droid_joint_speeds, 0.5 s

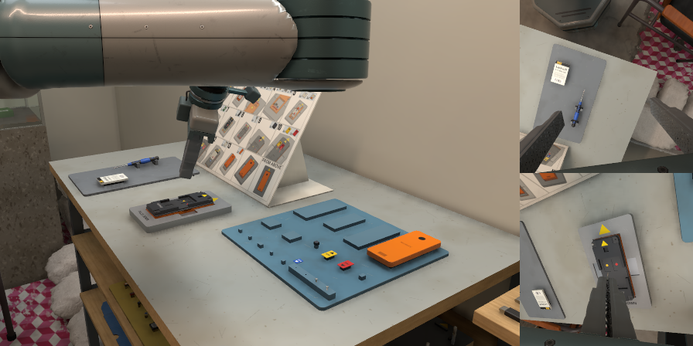R joints 92 66 -99 125 -85 61 -74, 505 -246 102, 10 40 -91, -75 -57 -33, 3. L joints 111 34 -98 97 107 -91 62, 612 167 259, 0 0 -100, 0 100 0, 128. Torso joints 709. Base. Camera -183 -811 402, 82 47 -33, 50 -87 0

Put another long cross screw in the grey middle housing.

[-0.21, 0.31, 0.03, 0.16, 0.11, -0.55, 0.23, 1.00, 0.00, 0.00, 0.00, 0.00, 0.00, 0.00, 0.00, 0.00, 0.000, 0.000, 0.000, 0.000]
